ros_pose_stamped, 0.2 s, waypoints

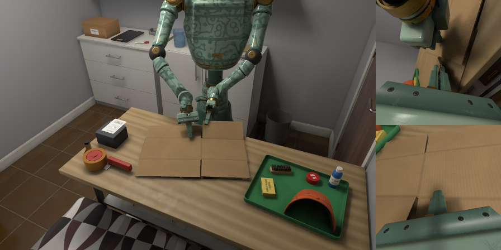R 538 -140 31, 70 16 -70, 21 -98 -2, 0. L 454 -57 51, 90 -23 -38, -39 0 -92, 3. Base. Camera 1639 -73 919, -80 -6 -60, -5 100 -2
right_pose: {position: {x: 0.5378, y: -0.1400, z: 0.0309}, orientation: {x: -0.917, y: -0.092, z: -0.386, w: 0.051}}
right_gripper: {position: 0.0000}
left_pose: {position: {x: 0.4544, y: -0.0567, z: 0.0508}, orientation: {x: -0.539, y: 0.632, z: -0.455, w: 0.321}}
left_gripper: {position: 0.0029}
base: {forward: 0.0000, left: 0.0000, turn_left: 0.000}

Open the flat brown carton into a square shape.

right_pose: {position: {x: 0.5465, y: -0.1450, z: 0.0395}, orientation: {x: -0.916, y: -0.085, z: -0.389, w: 0.045}}
left_pose: {position: {x: 0.4558, y: -0.0552, z: 0.0554}, orientation: {x: -0.548, y: 0.625, z: -0.460, w: 0.313}}
left_gripper: {position: 0.0004}
base: {forward: 0.0001, left: -0.0001, turn_left: 0.000}
